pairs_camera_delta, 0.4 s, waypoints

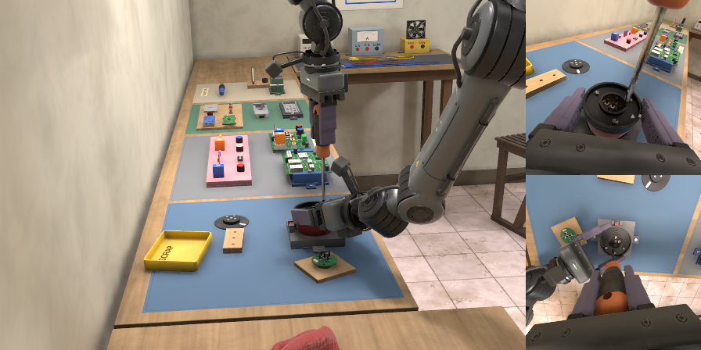R 112 -75 1198, 6 94 35, -30 -32 90, 33. L 105 70 1248, -47 4 88, 86 -20 47, 81. Base. Camera 544, -4 -94 -33

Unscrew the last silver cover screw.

R: position x=-1 y=-5 z=+14 rotation rx=+1.9 ry=+49.7 rz=+17.6 grip=-13 | L: position x=+0 y=+0 z=+0 rotation rx=+0.1 ry=+0.0 rz=+0.0 grip=-9 | base forward=+0 left=+0 turn_left=+0.0
